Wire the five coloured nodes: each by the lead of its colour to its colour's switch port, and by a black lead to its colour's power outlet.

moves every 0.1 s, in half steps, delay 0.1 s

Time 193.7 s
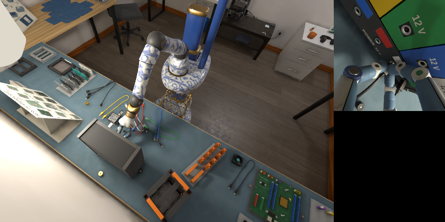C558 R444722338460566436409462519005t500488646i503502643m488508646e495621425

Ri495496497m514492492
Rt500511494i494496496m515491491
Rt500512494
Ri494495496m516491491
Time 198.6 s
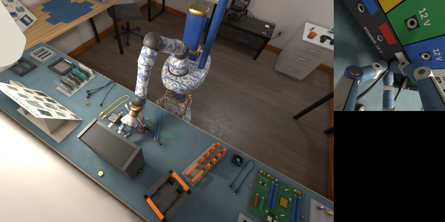C558 R445723339456554428412458522006t500488647i508505645m490504646e491623426

R501496503
R505498508
R505498510
Rt500507497i494497497m507496497
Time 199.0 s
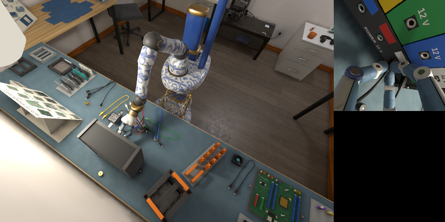C558 R445722340456553428412457522004t500490646i508505645m492506646e491622427

R503500507t500507497i493496496m507495496
Rt500505498i496497498m505496497
hold
R503500507
R508494514t500502498i499500499m502498498
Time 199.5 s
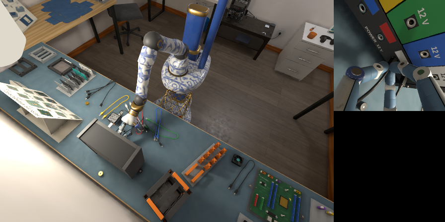C558 R445722340456553428412457522003t500490647i507504645m492506646e491622427

R515484526t500495500i506503501m495501500
R523470540t500489501i511506502m490504501
R530458551t500490501i510506502
R533448553
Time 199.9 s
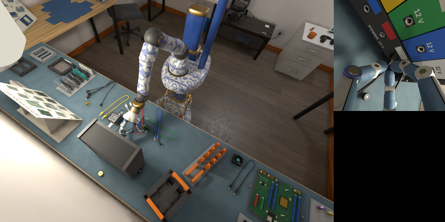C558 R449718347456553428412457522017t500483647i514508646m486508646e494615433

R533444553
R528446546m499501500
R521452534
R514462520
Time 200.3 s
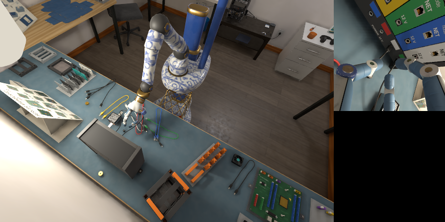C558 R456707357456553428412457523025t500479647i518510647m483510646e502604442

R509474512
R503488507
R501496503
hold
